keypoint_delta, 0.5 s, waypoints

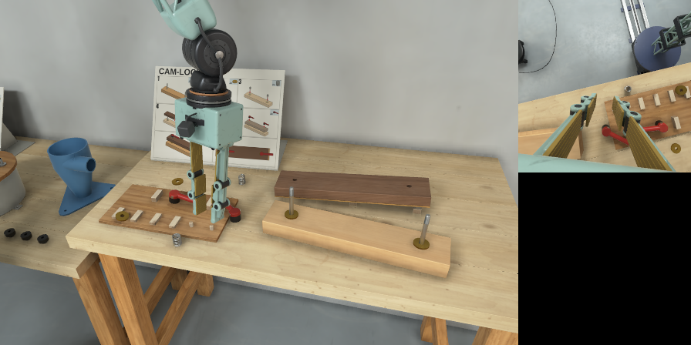R -137 551 709, -10 98 -16, -80 2 60, 42. Camera 1490, -2 55 84, 100 4 0

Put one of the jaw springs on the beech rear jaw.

R422553510480500496492498509
